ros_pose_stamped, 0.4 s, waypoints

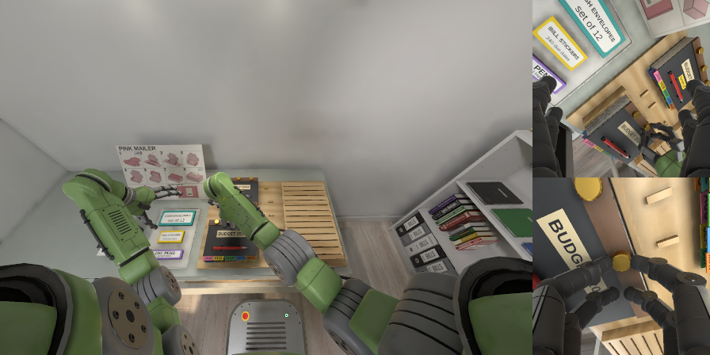R 451 127 118, -4 -10 -99, 95 -33 0, 15, tips 18 -15 145, 18 16 146, -18 10 144, -18 -10 144. L 455 384 244, 30 -21 -93, 75 -54 37, 126, tips 18 74 147, 18 -74 147, -18 -74 147, -18 74 147. Base. Camera 110 1 839, 63 -1 -77, -1 -100 0
right_pose: {position: {x: 0.4514, y: 0.1271, z: 0.1183}, orientation: {x: 0.813, y: 0.579, z: -0.044, w: 0.031}}
right_gripper: {position: 0.0155}
right_thumb: {thumb_x: 0.0182, thumb_y: -0.0151, thumb_z: 0.1455}
right_index: {index_x: 0.0184, index_y: 0.0164, index_z: 0.1462}
right_middle: {middle_x: -0.0184, middle_y: 0.0101, middle_z: 0.1438}
right_ring: {ring_x: -0.0184, ring_y: -0.0098, ring_z: 0.1439}
left_pose: {position: {x: 0.4550, y: 0.3837, z: 0.2439}, orientation: {x: 0.874, y: 0.448, z: 0.087, w: 0.167}}
left_gripper: {position: 0.1261}
left_thumb: {thumb_x: 0.0184, thumb_y: 0.0740, thumb_z: 0.1466}
left_index: {index_x: 0.0184, index_y: -0.0741, index_z: 0.1465}
left_middle: {middle_x: -0.0184, middle_y: -0.0741, middle_z: 0.1465}
left_ring: {ring_x: -0.0184, ring_y: 0.0741, ring_z: 0.1465}
base: {forward: 0.0000, left: 0.0000, turn_left: 0.000}

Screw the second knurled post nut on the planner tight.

right_pose: {position: {x: 0.4415, y: 0.1357, z: 0.1183}, orientation: {x: 0.966, y: 0.253, z: -0.053, w: 0.014}}
right_gripper: {position: 0.0005}
right_thumb: {thumb_x: 0.0182, thumb_y: -0.0081, thumb_z: 0.1435}
right_index: {index_x: 0.0184, index_y: 0.0023, index_z: 0.1412}
right_middle: {middle_x: -0.0184, middle_y: 0.0041, middle_z: 0.1418}
right_ring: {ring_x: -0.0184, ring_y: -0.0038, ring_z: 0.1419}
left_pose: {position: {x: 0.4551, y: 0.3836, z: 0.2437}, orientation: {x: 0.874, y: 0.448, z: 0.087, w: 0.167}}
